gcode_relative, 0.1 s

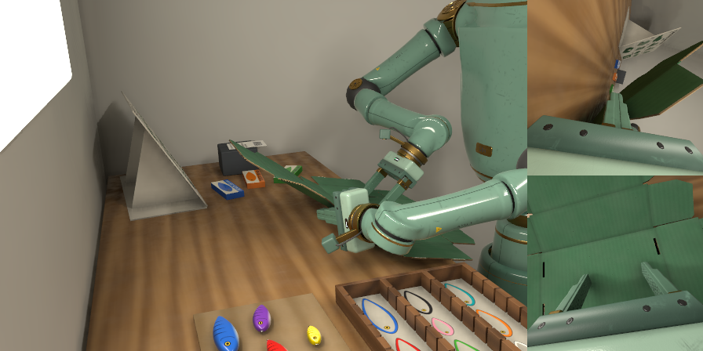R 419 -31 24, 73 -1 -69, -1 -100 0, 90. L 594 122 70, 25 -95 -17, 4 -17 99, 0. Base. Camera 945 1111 466, -22 -93 -28, -97 25 -7

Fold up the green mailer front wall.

T1 G91 G1 X0.0 Y0.0 Z0.0 A0.0 B0.0 C0.0 S90.0
T2 G91 G1 X-9.1 Y0.1 Z8.9 A-0.9 B-0.2 C-2.2 S0.0
